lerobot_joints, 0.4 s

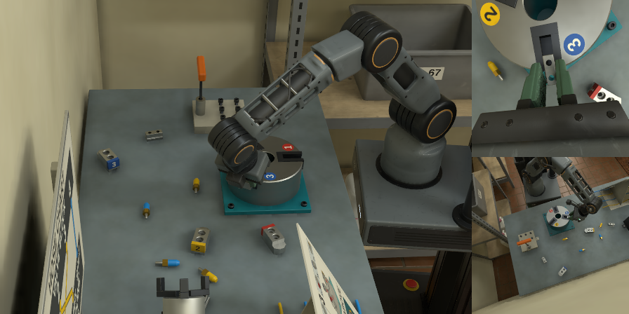R joints -35 34 84 -17 90 152, 444 206 100, -20 -50 -84, -93 38 0, 17. Torso joints 442. Base. Camera 469 1470 1162, 0 -78 -63, -100 -4 5
{"j1.pos": -35.4, "j2.pos": 33.9, "j3.pos": 84.3, "j4.pos": -16.8, "j5.pos": 90.1, "j6.pos": 151.9, "grip.pos": 18, "t1.pos": 442.0, "forward.pos": 0.0, "left.pos": 0.0, "turn_left.pos": 0.0}

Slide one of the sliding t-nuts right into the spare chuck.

{"j1.pos": -35.8, "j2.pos": 35.3, "j3.pos": 83.1, "j4.pos": -16.7, "j5.pos": 90.1, "j6.pos": 152.3, "grip.pos": 28, "t1.pos": 441.9, "forward.pos": 0.1, "left.pos": 0.0, "turn_left.pos": 0.0}
